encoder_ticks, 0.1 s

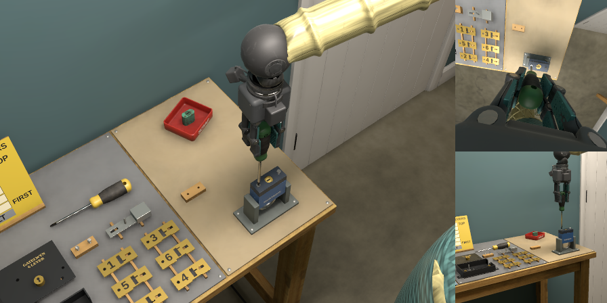R joints 129 5 77 104 -53 -74 78, 514 239 291, 0 0 -100, 20 -98 0, 31. Torso joints 611. Camera -180 530 1262, 57 -18 -80, -31 -95 0
3516,2102,2923,3233,1444,1208,2933,31,611

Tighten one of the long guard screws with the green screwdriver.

3515,2101,2926,3231,1443,1199,2905,17,611
